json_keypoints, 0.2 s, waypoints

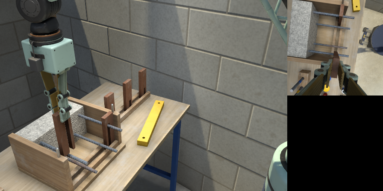R 710 360 331, 0 0 -100, -98 -17 0, 17. Camera 44 744 814, 56 -66 -50, -77 -64 -1
{"arm": {"points": [710.3, 360.0, 451.4, 728.5, 362.9, 331.4, 692.2, 356.5, 331.4]}}

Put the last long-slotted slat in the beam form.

{"arm": {"points": [709.5, 361.2, 429.9, 719.6, 362.8, 309.9, 699.9, 359.3, 309.9]}}
